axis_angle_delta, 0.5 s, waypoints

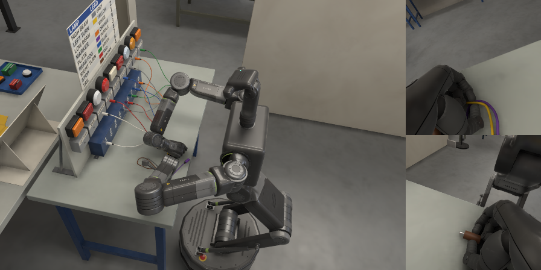R 320 -97 -4, 2 -45 -89, -100 -5 0, 3, tips 18 33 106, 18 58 108, 6 44 74, -10 40 66, -21 39 59. L 372 251 -4, 34 3 -94, 7 -100 0, 0, tips 18 -34 106, 19 -55 108, 6 -43 74, -10 -40 66, -21 -39 60. Base. Camera 67 969 1299, 8 -68 -73, -98 -20 8

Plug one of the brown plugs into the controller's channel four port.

right position: 0.0 0.0 -0.1; gripper: 0.0; thumb: 0.1 0.9 -0.5; index: 0.3 -1.0 -0.5; middle: 0.0 0.0 -0.5; ring: 0.0 0.0 -0.5; little: 0.1 0.0 -0.5
left position: 0.0 0.0 -0.1; rotation: 0.98 0.18 -0.02 0.1; gripper: 0.0; thumb: 0.0 -0.5 0.0; index: 0.0 0.7 -0.1; middle: 0.0 0.0 0.0; ring: 0.0 0.0 0.0; little: 0.0 0.0 0.0
base: 0.0 0.0 0.0
